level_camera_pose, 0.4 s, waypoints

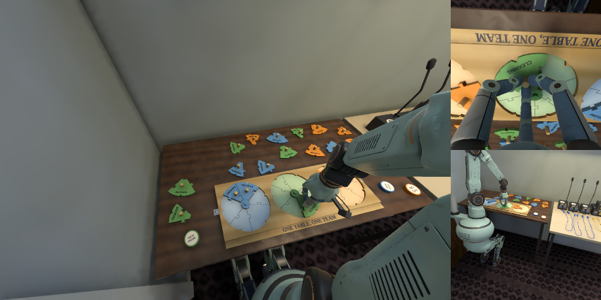R 308 546 220, 0 100 -1, -96 0 27, 7, tips 0 -13 146, 10 6 146, -8 5 146. Base. Head -13 50. Camera 1367, 0 76 65, 100 0 0
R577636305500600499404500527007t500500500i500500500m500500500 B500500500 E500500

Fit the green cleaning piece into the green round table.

R577638305500600500404500527000t500500499m501500499
